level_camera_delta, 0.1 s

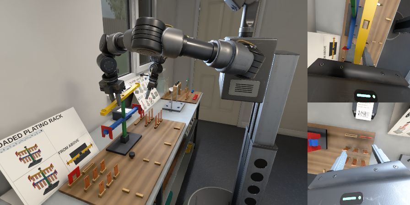R -45 427 1270, -30 95 3, 2 -2 100, 76. L -180 320 833, 10 97 24, 93 0 -37, 22. Base. Camera 654, 0 36 93, 100 -1 0

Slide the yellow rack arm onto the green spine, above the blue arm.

R500500500500500500500 L471480545496499501479 B500500500
